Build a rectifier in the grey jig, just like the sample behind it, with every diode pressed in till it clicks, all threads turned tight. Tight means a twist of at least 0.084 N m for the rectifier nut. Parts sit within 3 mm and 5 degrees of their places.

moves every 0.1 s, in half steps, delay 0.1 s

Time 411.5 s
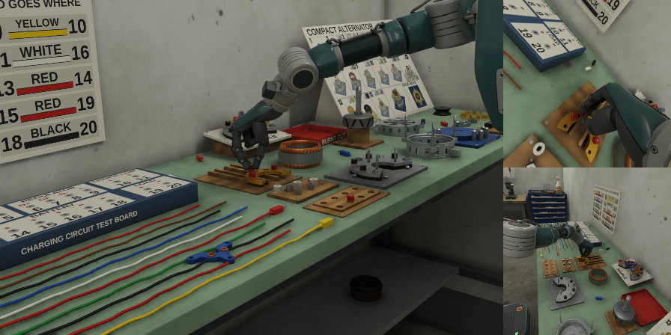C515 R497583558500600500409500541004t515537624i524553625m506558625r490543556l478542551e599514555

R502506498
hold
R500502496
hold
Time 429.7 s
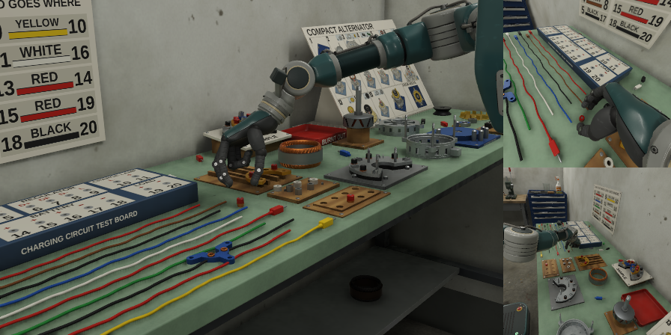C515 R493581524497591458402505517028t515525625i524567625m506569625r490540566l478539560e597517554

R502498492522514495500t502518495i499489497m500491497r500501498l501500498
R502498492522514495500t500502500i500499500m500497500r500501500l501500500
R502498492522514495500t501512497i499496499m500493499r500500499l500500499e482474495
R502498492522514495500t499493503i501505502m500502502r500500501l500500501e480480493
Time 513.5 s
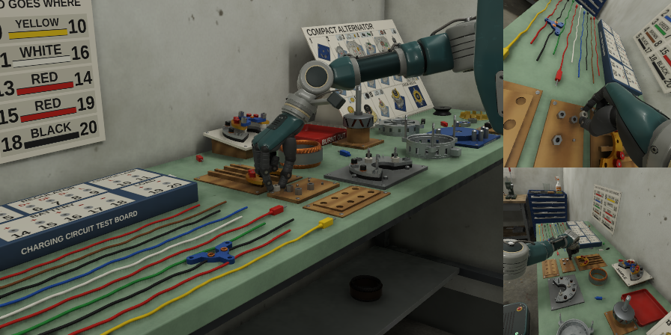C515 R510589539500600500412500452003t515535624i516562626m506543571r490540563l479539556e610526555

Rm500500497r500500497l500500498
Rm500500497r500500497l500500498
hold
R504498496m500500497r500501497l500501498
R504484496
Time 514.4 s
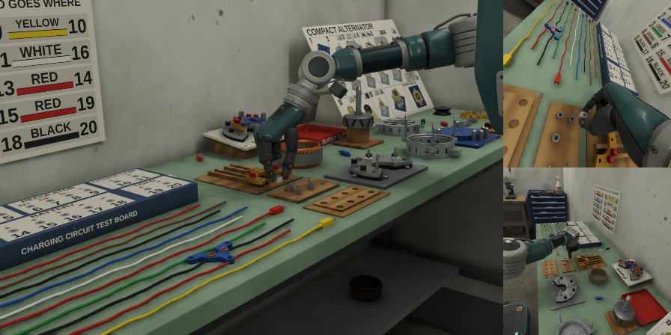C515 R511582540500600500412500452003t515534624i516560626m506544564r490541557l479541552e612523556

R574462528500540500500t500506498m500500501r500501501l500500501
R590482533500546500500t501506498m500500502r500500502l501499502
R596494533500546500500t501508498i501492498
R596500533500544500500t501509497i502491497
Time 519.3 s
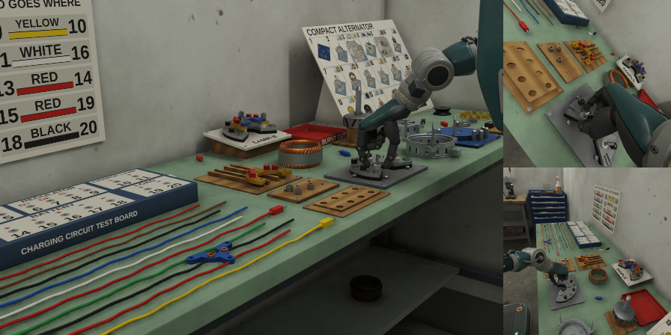C515 R563585560500600500406500534013t515527625i515568625m507542570r490541562l478539557e665512547

Rm500500502r500500502l500500502
R500498498m500500502r500500502
Rr500500502l500500501
Rm499501501
R500496496m499501501r500499501
R500488496r500499501
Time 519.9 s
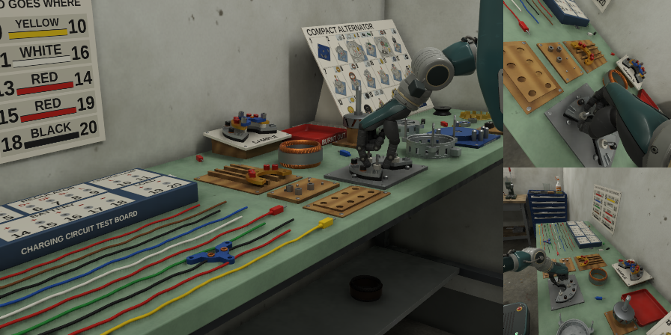C515 R563585560500600500406500534012t515528625i515566625m506543573r490541565l478539560e665512547

R500476496m500501501
R500464498m500501501
R500456498
R502462498
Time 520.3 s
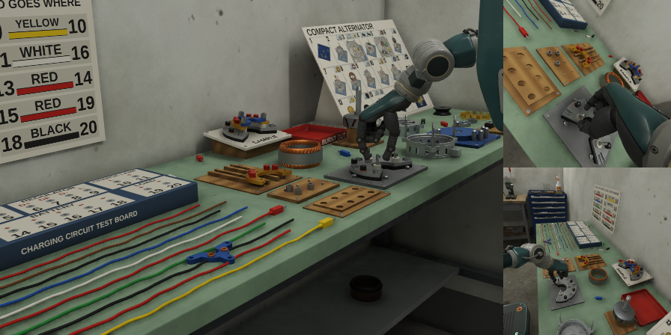C515 R563578560500600500406500534012t515528625i515566625m506543574r490540566l478539559e667511546

R502472496
R500486496
hold
hold
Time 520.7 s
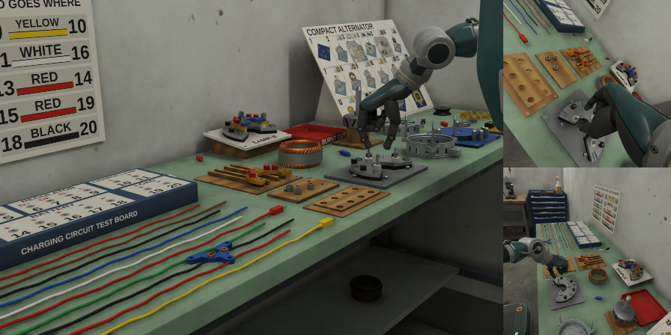C515 R563575560500600500406500534012t515528625i515566625m506543574r490540566l478539559e667510546

R500498498
hold
Rt500496501i500505502m500500505
Rt500484502i501518502m499503521
Rt500471501i504529501m498524542
Rt500467498i508532497m498555544
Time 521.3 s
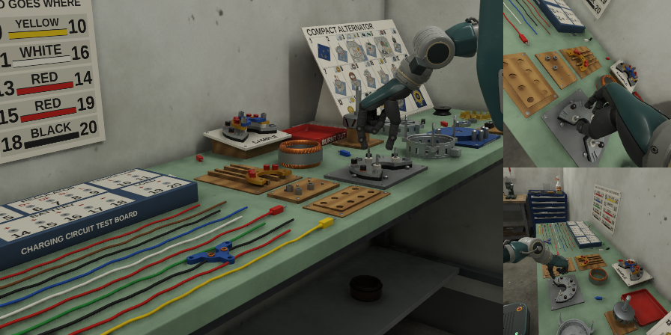C515 R563574560500600500406500534028t515518626i516578628m505544588r490540566l478539559e667510546

Rt500475496m500553528
Ri505510497m502540508
hold
hold
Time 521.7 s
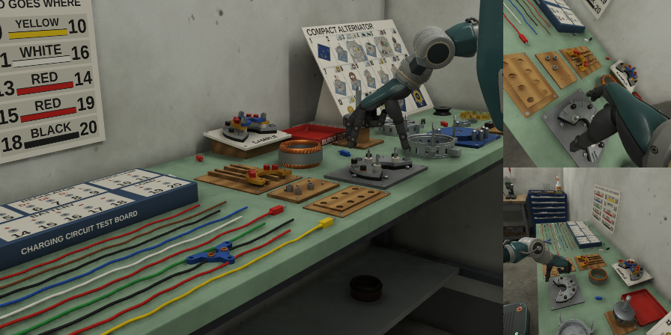C515 R563574560500600500406500534096t515488623i523602625m506604626r490540566l478539559e667510546

hold
R490488497t500510502i500498500m500495500
R476478497500502500500t500515502i500492500m500489500
R454482498500504500500t500516501i500491500m500488500e461502522
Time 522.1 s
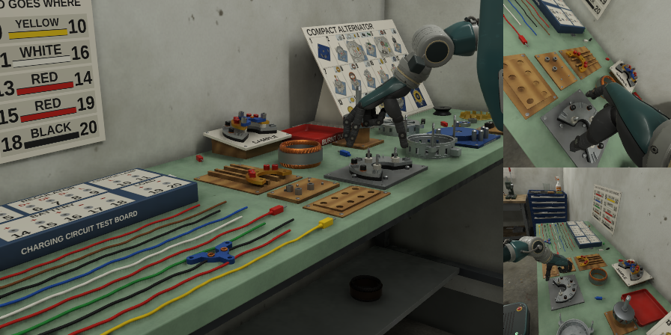C515 R562573560500600500406500534093t515493624i523599626m506603625r490540566l478539559e667510546

R436492499502504500500t500511500m500488500
R426498500502504500500t500510500i500493499m500488500
R426500498500504500500t500512500i500491499m500488500
R426498498500506500500t500513500i500490500m500488500
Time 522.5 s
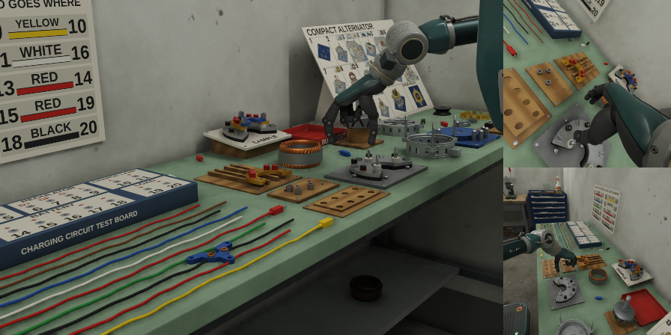C515 R546572561500600500407500537060t515511625i523587625m506585625r490540566l478539559e651513553

R426498498t500510500i500489500m500488500
R426498498502504500500t500502500i500488500m500495500
R426498498502506502500t500502500i500495500m500495500e431504514
R426498500t500499500m500499500
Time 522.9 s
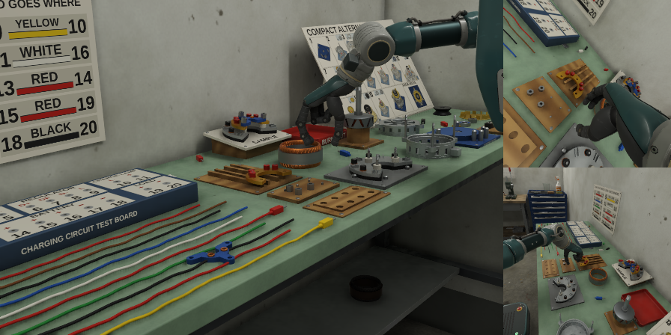C515 R530571561500600500409500541041t515519625i523574625m506575625r490540566l478539559e635515557

R426498500500504500500t501511498i500496499m500494499r500500499l501500499
R426500498500504500500t500502500i500497500m500499500r500500501l501500500
R426500498502506502500t500509498i500495499m500495499r500500499l500500499
R428500498502506502500t499497500i500500501m500501500r500500501l500500501
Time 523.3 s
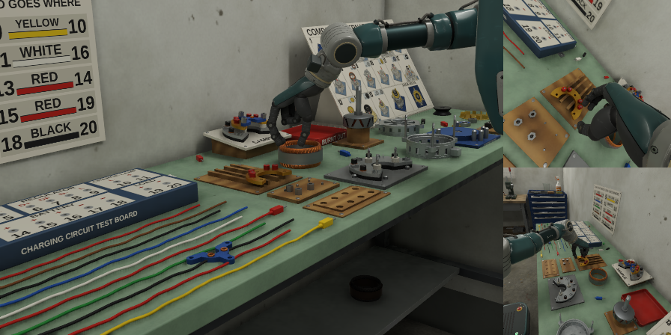C515 R516572561500600500410500543032t515524624i523572625m506571625r490540566l479539559e623516558

R428500498i500501500
R434510499500504500500t500495501
R442522499500504500500
R464530498
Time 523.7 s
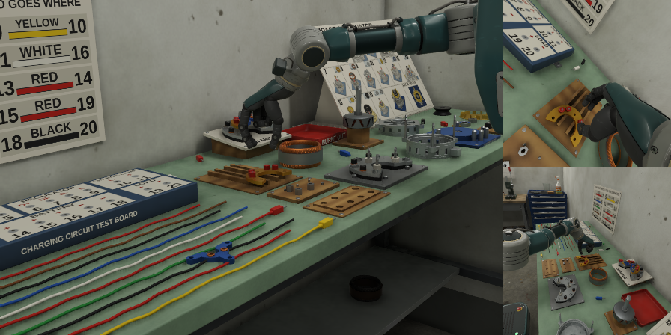C515 R500574562500600500411500546035t515522624i523572625m506572625r490540566l479539560e605519556

R486530497502502502500
R498518498
hold
hold
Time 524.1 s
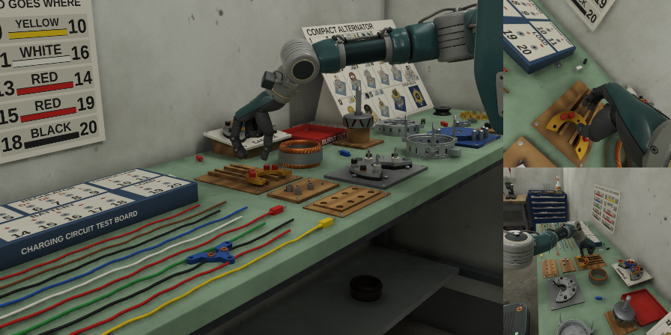C515 R498578562499600500412499547036t515521624i523572625m506572625r490540566l479539560e603521555

hold
R500512496
R500526494e494508496
R500532496e496508496
R500528498
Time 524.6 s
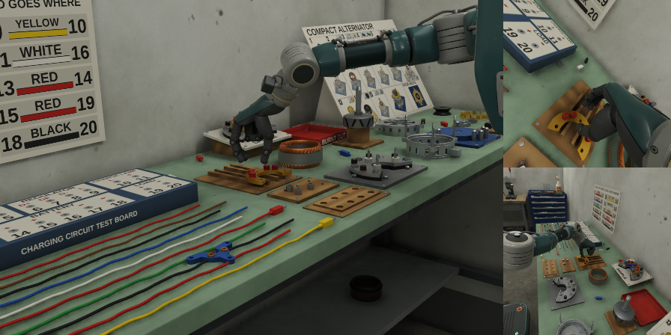C515 R498581562499600500412499547036t515521624i523572625m506572625r490540566l479539560e603522554

R502526496
R502518496
hold
R500500498
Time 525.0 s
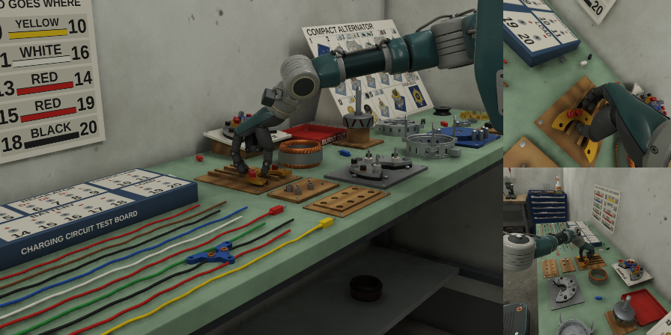C515 R498587562499600500412499547036t515521624i523572625m506572625r490540566l479539560e602524554

Rt500504500i500498500m500498500
Rt500506500i500496500m500496500
Ri500496500
Rt500505500i500496500m500496500
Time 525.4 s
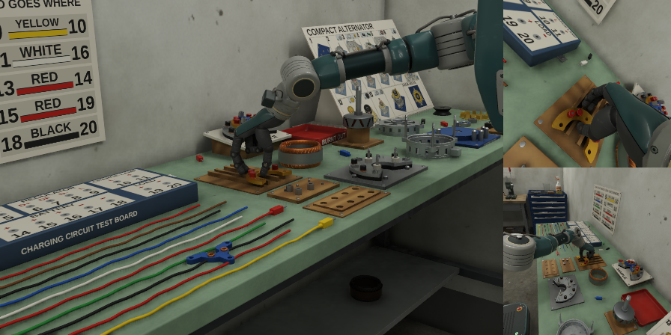C515 R498587562499600500412499547029t515525624i523569625m506569625r490540566l479539560e602524554

Rt500504500i500496500m500496500
Rt500504500i500496500m500496500
Rt500504500i500496500m500496500
Rt500499500i500496500m500496500
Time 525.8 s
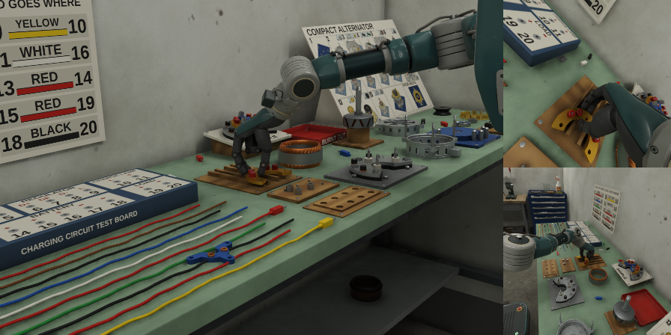C515 R498587562499600500412499547020t515530625i523565625m506565625r490540566l479539560e602524554

Ri500495500m500501500
Rt501509498i500497499m500497499r500500499l500500499
Ri500499499m500498499r500500498l500501498
Rt501510498m500497499
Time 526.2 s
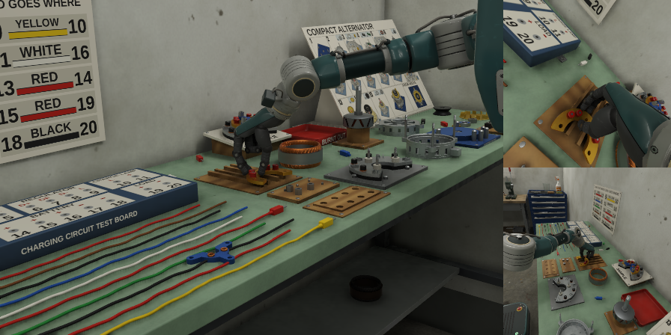C515 R498587562499600501412499547017t515530624i524562625m506563625r490540566l479539559e602524554

Ri499498499r500500498l500501498
hold
Rt500504499i500498500m500497499
Rt500505498i500498500r500500499
Rt500506498i500498500r500501498l501500499
Rt500507498m500496499
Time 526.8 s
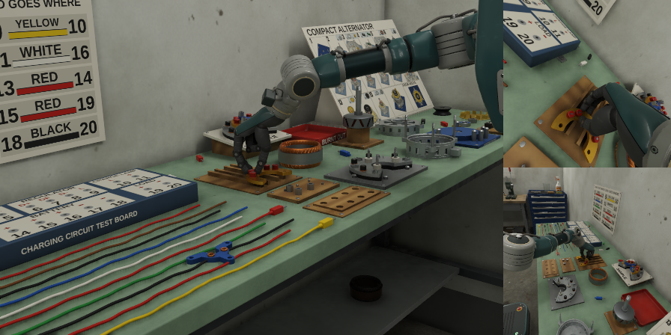C515 R498586562499600500412499547010t516536623i523560625m506562624r490541563l479540557e602524554

Rt500509497i500497499
Rt501510497m500495498l500500499
Rt501511496i499497499r500500499
Rt501512496i499497499m500494498
Rt501513495l500500499
Rt501514495i499496499m500493497r499500499
Rt501515495
R502500498t501516494i499495498m499492496
Rt502517493r500501499l500500499
Rt502518493i499494498m499491496
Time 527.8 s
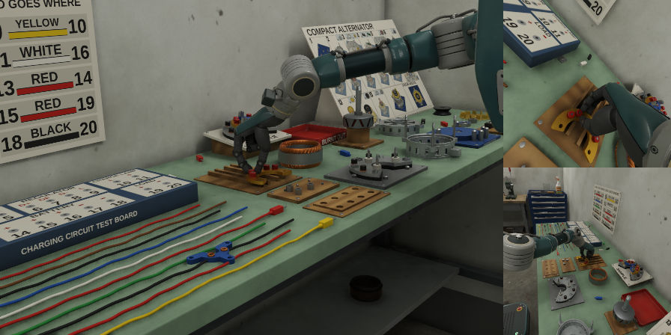C515 R498586562499600500412499547009t515536623i523558624m506562625r490541560l478540555e602524554

Rt502519492m500490496
Rt503520491i499493497r500500499l501501499
hold
R500500496t503522491i499492497m499488495r500500499
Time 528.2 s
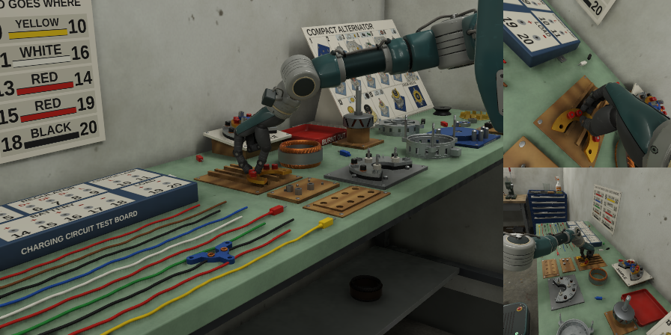C515 R498586562499600501412499547009t515537623i523558624m507562625r490542559l479541554e602524554

Rt503523490i499491497
hold
Rt503525488i499490496m499487494r500501499l500500499
hold
Rt504527487i498489495m499486493
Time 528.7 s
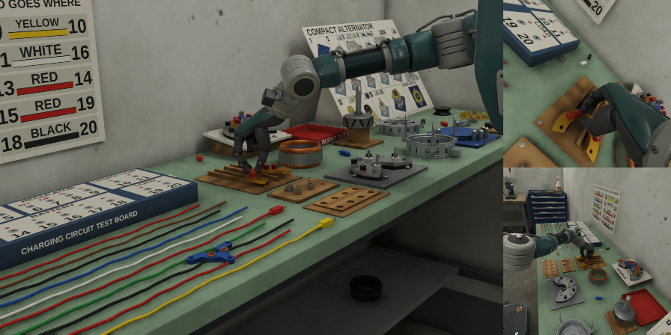C515 R498586562499600501412499547008t514537623i523558624m506562625r490542559l479541553e602524554

hold
Rt505528486m499485493r500500499
Rt505530485i498488495
R502496498t505531484m499484492l500501499
R502490498
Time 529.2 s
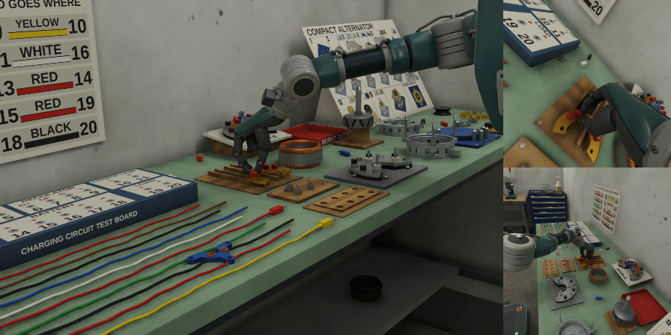C515 R498586562499600501412499547008t514537623i523557624m506562625r490543557l478541552e602524554

R500478498t506532483i498487494m499483492r500501499
R500462498
R510440497
R526428501
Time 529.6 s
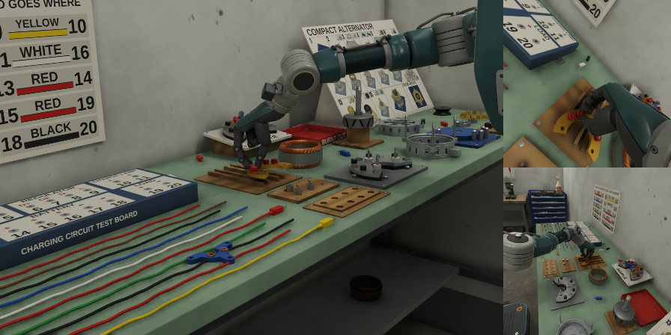C515 R498581562499600501412499547007t514538623i524556623m505563625r490543557l478542551e604521555

R558444507500502500500
R591474513500504500500t504524488i498495498m501486493r499500499l500500499e587482516
R609490518500506500500t504522490m501487494e601486511
R611496518500506500500t504526488i498494498m500485493e606484505
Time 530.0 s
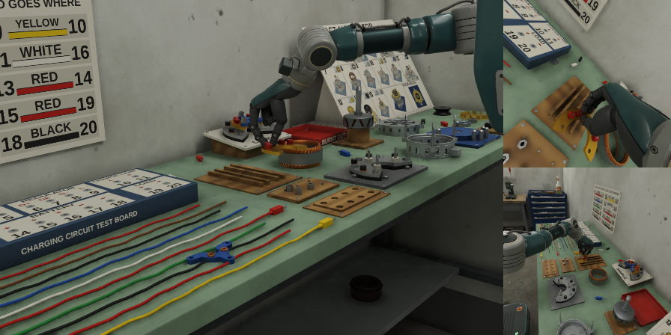C515 R512572564499600501413498549005t515538623i523554622m506563625r490543556l478542551e621516558

R609500516500506500500t504529485i499492497m499483492
R607498515500506498500t503530484m499482491
R607498517498506498500i499492496
R607498517498506500500
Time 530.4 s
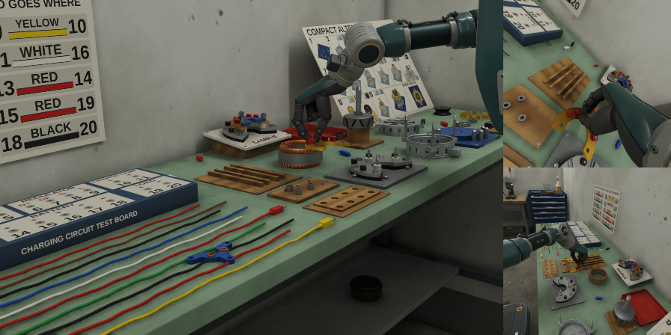C515 R536571568499600501415498553004t517539623i523553622m507563626r489543556l478542550e643514556

R603500515500506500500
R591500513
R563508509500502498500
R534516504
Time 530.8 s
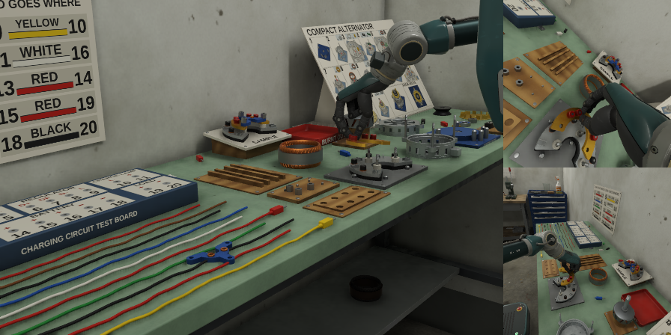C515 R557572572498600501417498556004t517539623i522552622m508563625r489543556l478542550e660511550

R512514499
hold
hold
R502498496
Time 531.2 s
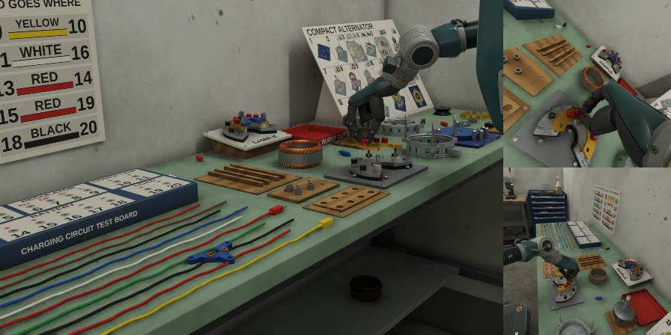C515 R559574572499600501417499556004t517539623i522552622m508563626r489543556l478542550e661511549

hold
R500500496504500496500
R500502496508498492500
R500504496511496489500
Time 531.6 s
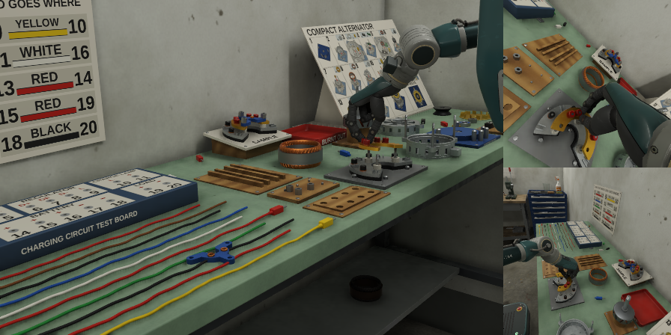C515 R560574572500600501417499556004t517539623i522552622m508563625r489543556l478542550e661511549

R500504496511496489500
hold
R498502498502498498500
hold
